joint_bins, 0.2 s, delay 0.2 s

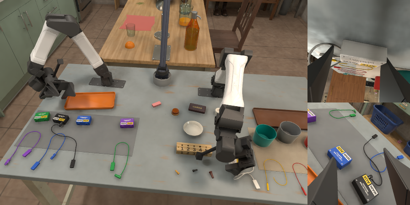R joints -57 21 121 73 19 20, 316 -388 124, 70 67 -26, 68 -49 55, 75. L joints 4 37 81 61 128 90, 490 339 14, 5 61 -79, -100 7 -2, 75. Camera 975 104 755, -72 -11 -69, -15 99 0

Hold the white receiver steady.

128 128 128 128 128 128 255 128 128 128 128 128 128 169
